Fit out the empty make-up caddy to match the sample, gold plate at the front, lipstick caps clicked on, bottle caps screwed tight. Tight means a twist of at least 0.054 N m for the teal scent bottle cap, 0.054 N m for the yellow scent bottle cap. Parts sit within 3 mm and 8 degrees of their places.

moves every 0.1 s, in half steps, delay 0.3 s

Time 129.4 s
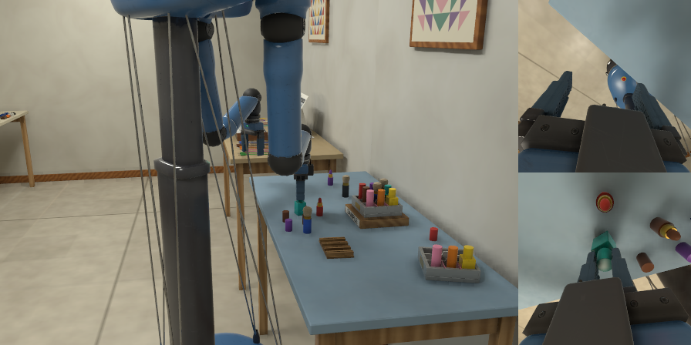C516 R535647660500600500484500401023e517590582 L492624742500600500561500421094e457589674

R499506498500616500500
R499506498500610500514
R499504498500578500509
R500500500500542500500
R500500500500518500500
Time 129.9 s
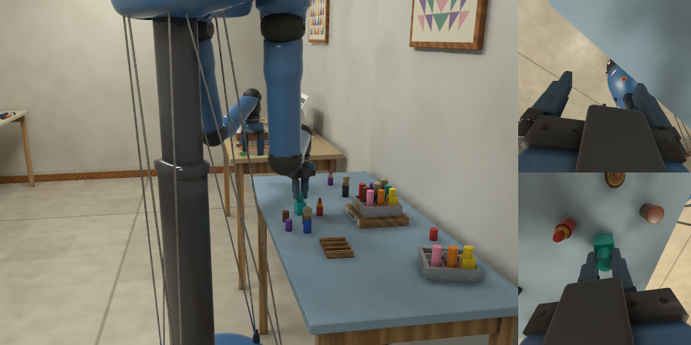C516 R535647660501600500405501470023e517590582 L492624742500600500561500421094e457589674

hold
hold
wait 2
R500500500500454500500
R500500500500410500500
R500500500500394500500
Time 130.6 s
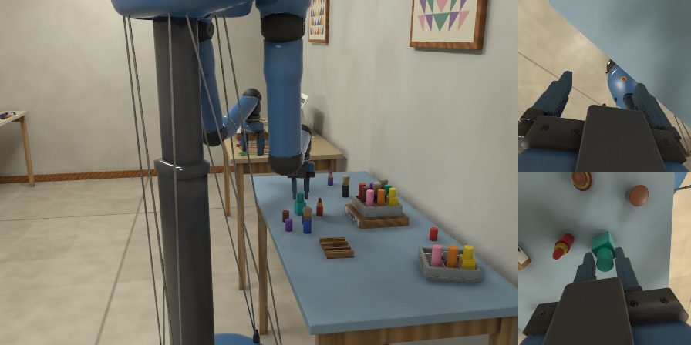C516 R535647660501600500400501499032e517590582 L492624742500600500561500421094e457589674

R500500500500392500500
R499500498498392501500
R499500498498392501500
R500498500500392500500
R500498500500392500500
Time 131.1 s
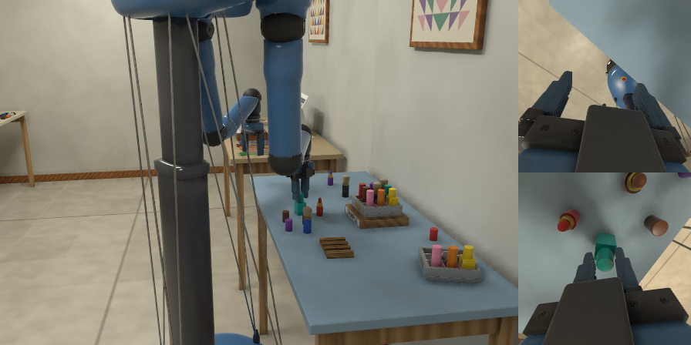C516 R535647660501600500421501439032e517590582 L492624742500600500561500421094e457589674

R500500500500392500500
R500500500500392500500
R500500500500392500500
R500500500500392500500
R500500500500394500500
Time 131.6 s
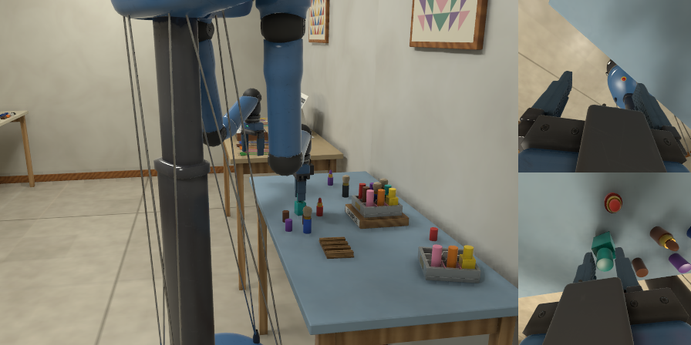C516 R535647659500600500511500401032e517590582 L492624742500600500561500421094e457589674

R500500500500394500500
R500500500500392500500
R500500500500392500500
R500498500500392500500
R500498500500392500500
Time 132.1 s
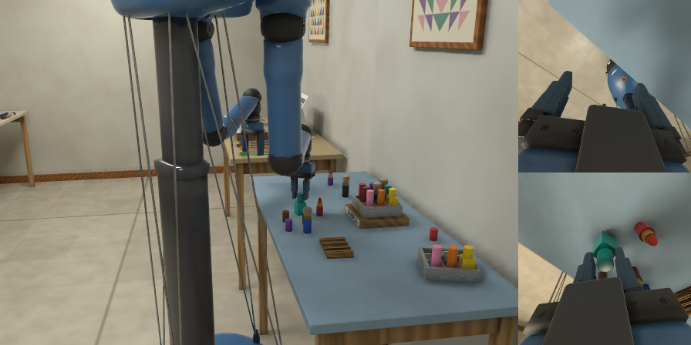C516 R535647660500600500591500458032e517590581 L492624742500600500561500421094e457589674

R500500500500392500500
R499500498500392500500
R499500498500392500500
R500500500500392500500
R500500500500392500500
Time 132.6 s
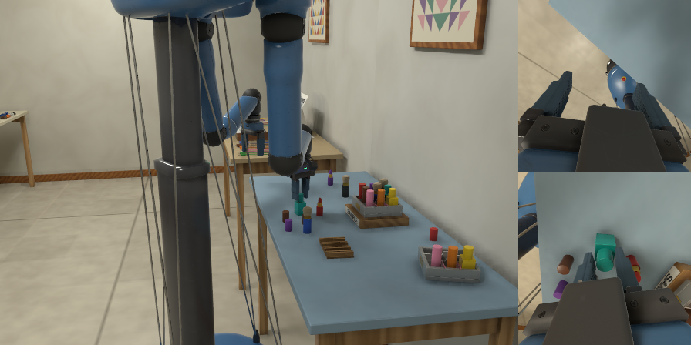C516 R535647660500600500577500564032e517590582 L492624742500600500561500421094e457589674

R500498500502392499500
R500498500502392499500
R500500500500392500500
R500500500500394500500
R500500500500400500482
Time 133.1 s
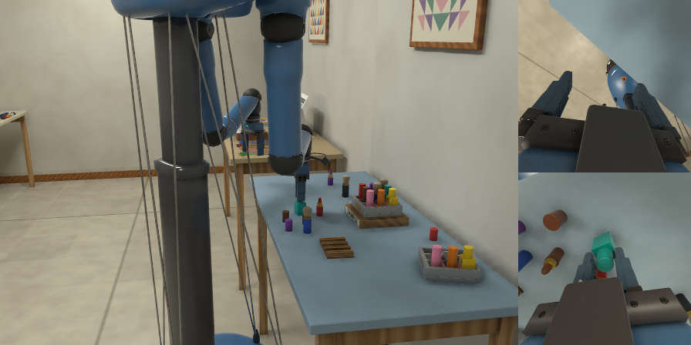C516 R535647660500600500485500599032e517590582 L492624742500600500561500421094e457589674

R500500500500438500500
R500500500500478500500
hold
hold
hold
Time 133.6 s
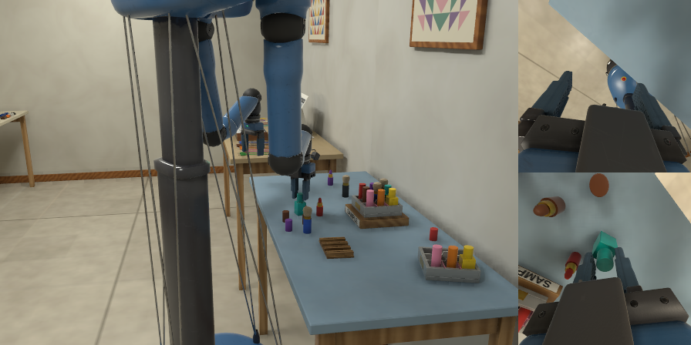C516 R535647660500600500414500552032e517590582 L492624742500600500561500421094e457589674

R499500498500508500500
R499502498500548500500
R499504498500592500500
R499506498500612500500
R499506498500614500500
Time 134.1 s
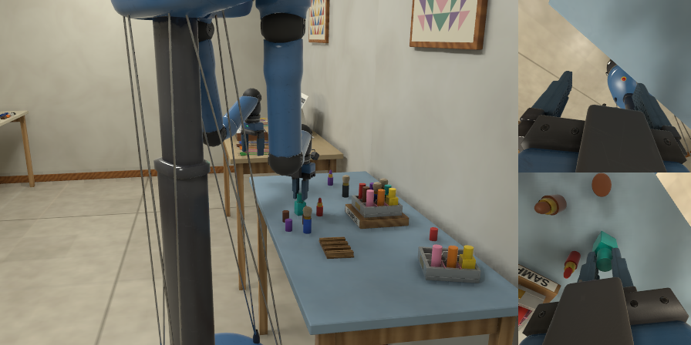C516 R535647660500600500415500552023e517590582 L492624742500600500561500421094e457589674

R499506498500614500500
R499506498500614500500
R499506498498616501500
R499506498498616501500
R499506498500614500500
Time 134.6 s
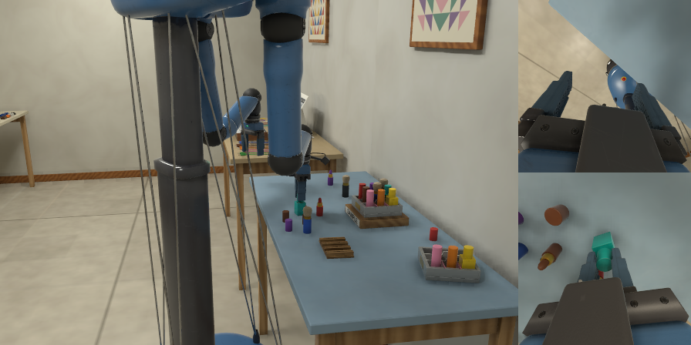C516 R535647659500600500496500600023e517590581 L492624742500600500561500421094e457589674

R499506498500614500500
R499506498498616501500
R499506498498616501500
R499506498500616500500
R499506498500614500500
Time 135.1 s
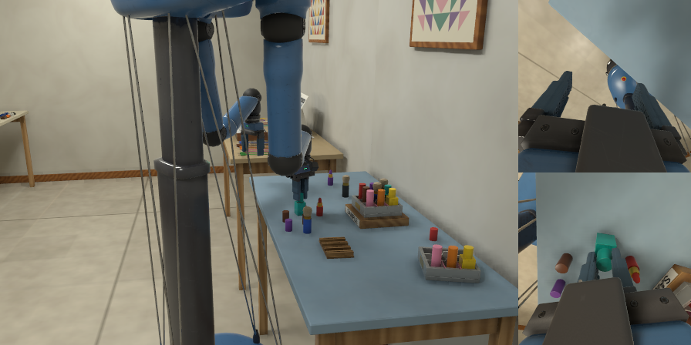C516 R535647659500600501581500559023e517590581 L492624742500600500561500421094e457589674

R500506500498614501500
R500506500498616501500
R499506498500616500500
R499506498500614500500
R501506497500614500500
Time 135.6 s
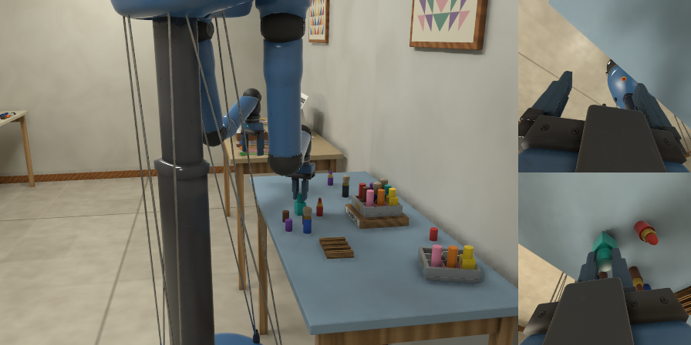C516 R535647659500600500590500456023e517590582 L492624742500600500561500421094e457589674

R501506497500616500500
R501506497500616500500
R502506499500614500500
R501506497500614500500
R499506498500616500500
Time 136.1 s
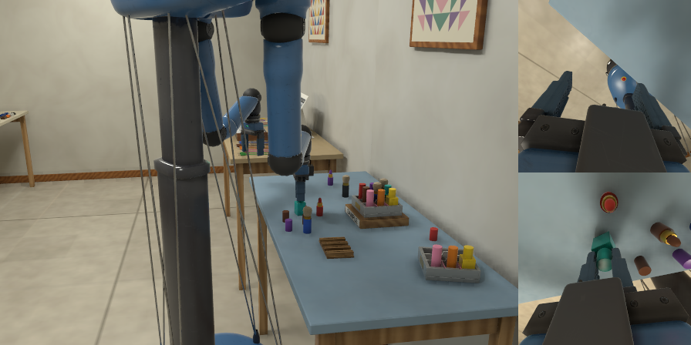C516 R535647659500600500492500400023e517590581 L492624742500600500561500421094e457589674

R499506498500616500500
R501506497500608500515
R502504499500578500509
R500500500500544500500
R500500500500518500500
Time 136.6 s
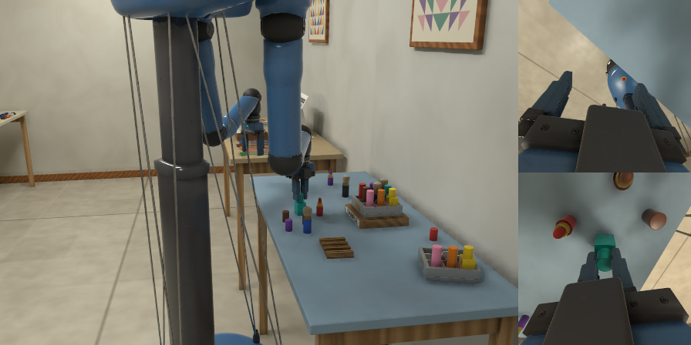C516 R535648659500600500408500460023e517590582 L492624742500600500561500421094e457589674

hold
hold
hold
hold
hold
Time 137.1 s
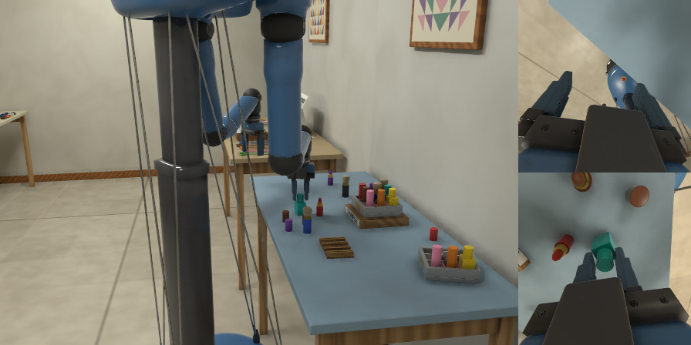C516 R535648659500600500400500499032e517590582 L492624742500600500561500421094e457589674

R500500500500452500500
R500500500500404500500
R500500500500386500500
R500498500500384500500
R500498500500384500500
R500500500500386500500
R500500500500386500500
